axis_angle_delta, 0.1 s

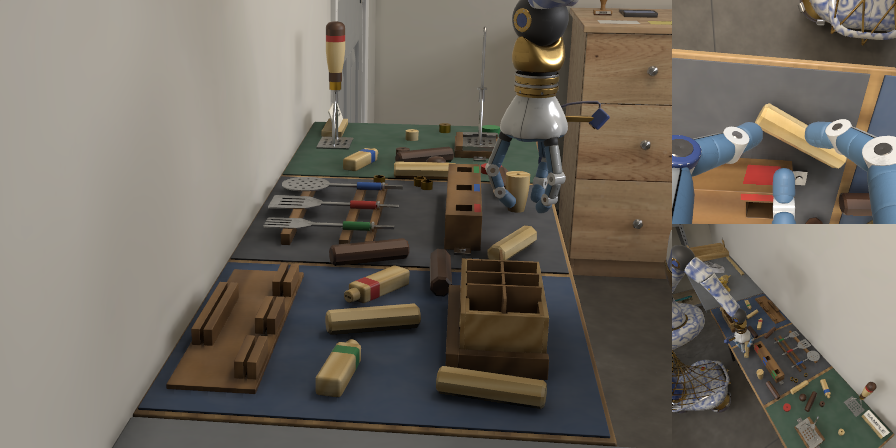R 358 -316 77, 0 1 -100, 42 91 1, 38, tips 0 -27 146, 23 13 146, -23 13 146. Base. Camera 455 1135 512, 12 -94 -32, -99 -12 0

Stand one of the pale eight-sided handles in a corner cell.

position: -0.2 -2.6 -1.6; rotation: -0.19 0.06 -0.98 2.5; gripper: 3.8; thumb: 0.0 0.0 0.0; index: 0.1 0.0 0.0; middle: 0.0 0.0 0.0
base: 0.0 0.0 0.0
